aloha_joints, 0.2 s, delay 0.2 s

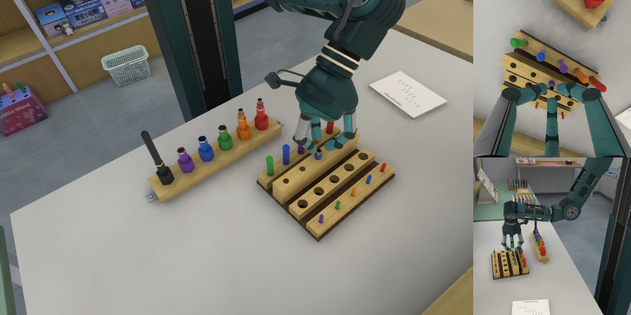R joints 3 20 79 -40 -97 -97, 492 -91 100, 0 0 -100, 3 100 0, 20, tips 0 -18 153, 15 9 152, -16 9 152. Torso joints 817. Camera 746 -411 546, -56 31 -77, 59 80 -11
[0.048, 0.352, 1.382, -0.706, -1.688, -1.690, 0.13, 0.000, -0.018, 0.153, 0.015, 0.009, 0.152, -0.016, 0.009, 0.152, 0.817]

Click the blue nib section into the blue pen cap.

[0.050, 0.351, 1.373, -0.703, -1.676, -1.682, 0.14, 0.000, -0.018, 0.153, 0.015, 0.009, 0.152, -0.016, 0.009, 0.152, 0.817]
